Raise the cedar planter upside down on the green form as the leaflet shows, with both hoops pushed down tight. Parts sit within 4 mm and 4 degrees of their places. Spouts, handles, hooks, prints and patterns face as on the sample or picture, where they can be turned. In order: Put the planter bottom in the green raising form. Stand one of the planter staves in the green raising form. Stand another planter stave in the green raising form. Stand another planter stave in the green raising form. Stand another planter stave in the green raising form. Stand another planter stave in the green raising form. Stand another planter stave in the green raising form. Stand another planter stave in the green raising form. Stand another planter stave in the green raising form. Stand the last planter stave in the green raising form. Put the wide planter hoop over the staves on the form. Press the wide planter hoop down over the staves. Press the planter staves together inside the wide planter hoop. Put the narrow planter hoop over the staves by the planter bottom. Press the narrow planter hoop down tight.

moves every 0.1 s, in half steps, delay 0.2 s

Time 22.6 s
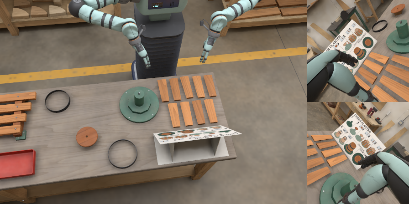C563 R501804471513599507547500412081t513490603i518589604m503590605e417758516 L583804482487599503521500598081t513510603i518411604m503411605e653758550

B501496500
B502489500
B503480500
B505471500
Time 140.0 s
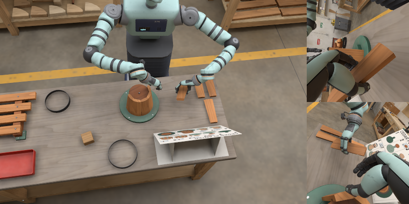C563 R517832445500597523591509460029t512518604i517560605m503560605e431800475 L557858450477585452595508468030t513482604i518439605m503439605e634825518

R509494502512532507500 L447488536475522508500
R512496502512532507500 L453490532479518506500
R512496502512532507500 L465490523483514504500
R510496500512532507500 L480494515492508504500
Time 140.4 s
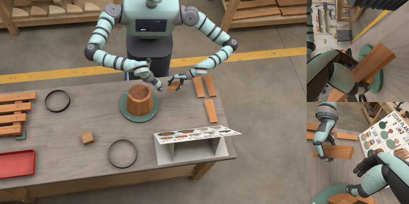C563 R520832445501595532578519440029t512518604i517560605m503560605e434794475 L545855458464573442588505452030t513482604i518439605m503439605e633831519

R510496500512532507500
R509496502512532505500
R509498502512532505500
R509498502513532506500
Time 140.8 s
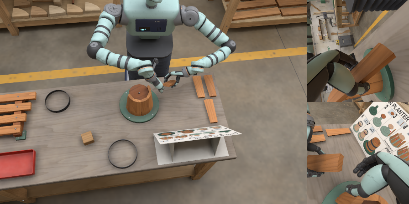C563 R523831445505591541560530426029t512518604i517560605m503560605e438789474 L541855460460569439585504448030t513482604i518439605m503439605e633832519

R509496502515532504500
R509498502513532503500
R509498502513532503500
R509498502513532503500
